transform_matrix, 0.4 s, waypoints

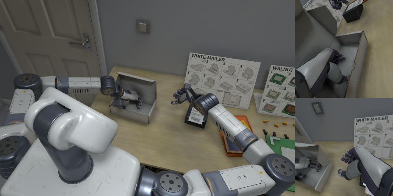R 591 -181 137, 9 68 -73, 99 -11 2, 32, tips 15 23 124, 21 70 126, 4 71 125, -12 71 121, -27 73 109. L 578 35 17, 0 0 -100, -62 78 0, 59, tips 15 -9 125, 21 -83 125, 4 -83 125, -13 -85 122, -27 -87 109. Base. Camera -141 -211 894, 67 15 -72, 24 -97 2
right matrix: 0.065 0.994 0.089 0.591 0.722 -0.108 0.683 -0.181 0.688 0.020 -0.725 0.137; gripper: 0.032; thumb: 0.015 0.023 0.124; index: 0.021 0.070 0.126; middle: 0.004 0.071 0.125; ring: -0.012 0.071 0.121; little: -0.027 0.073 0.109
left matrix: -0.782 -0.624 -0.003 0.578 -0.624 0.782 -0.005 0.035 0.005 -0.002 -1.000 0.017; gripper: 0.059; thumb: 0.015 -0.009 0.125; index: 0.021 -0.083 0.125; middle: 0.004 -0.083 0.125; ring: -0.013 -0.085 0.122; little: -0.027 -0.087 0.109
base: 0.000 0.000 0.000

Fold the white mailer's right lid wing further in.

right matrix: 0.095 0.984 0.151 0.613 0.681 -0.174 0.711 -0.117 0.726 0.035 -0.687 0.136; thumb: 0.015 0.023 0.125; ring: -0.013 0.071 0.122
left matrix: -0.781 -0.624 -0.005 0.577 -0.624 0.781 -0.002 0.037 0.005 0.002 -1.000 0.004; thumb: 0.015 -0.010 0.125; index: 0.022 -0.085 0.125; middle: 0.004 -0.084 0.125; ring: -0.013 -0.084 0.122
